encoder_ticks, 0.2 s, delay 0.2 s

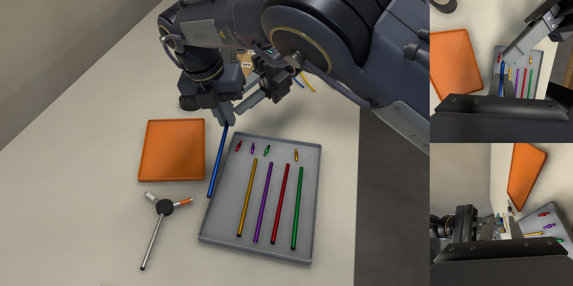R joints 0 89 44 45 11 47 -5, 618 210 121, -2 95 -31, -4 -31 -95, 32. L joints 18 52 16 63 -15 70 -51, 591 257 115, -5 -31 -95, -75 -62 24, 8. Torso joints 531. Camera 120 604 572, 62 -42 -66, -57 -82 -2
2045,3063,2545,2562,2178,2579,1992,32,2257,2638,2225,2762,1872,2840,1466,8,531

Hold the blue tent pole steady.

2025,3080,2545,2538,2179,2577,1994,32,2257,2638,2225,2762,1872,2840,1466,0,531
